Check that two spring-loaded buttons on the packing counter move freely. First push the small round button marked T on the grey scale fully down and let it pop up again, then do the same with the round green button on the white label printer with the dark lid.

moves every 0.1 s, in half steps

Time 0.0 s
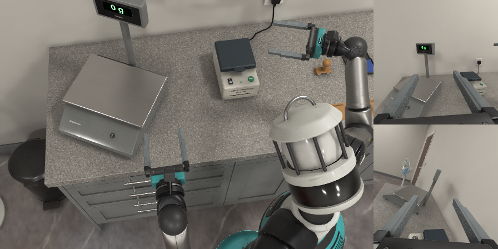C562 R561717445404507526522467592080e631761384 L481718366487507599599496513080e501774278

L500500500500500500460
L488512504496500500460
L472534511488498498460
L453556518480496495460
L439572523472494495460
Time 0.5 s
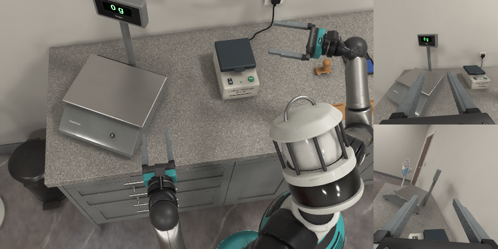C562 R561717445404507526522467592080e631761384 L473727369485518597599496516047e499773277

L433582527470494495460
L433584527470494495460
L435584527470494495467
L435584527468494495500
L437586527468494495500e479480531
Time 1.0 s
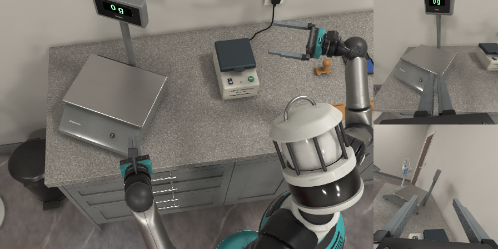C562 R561717445404507526522467592080e631761384 L455750377482546587597496522002e492768280

L439584529470494495500
L443584532470494495500
L441584532470492495500
L447584534470494495500
L452580536472494495500
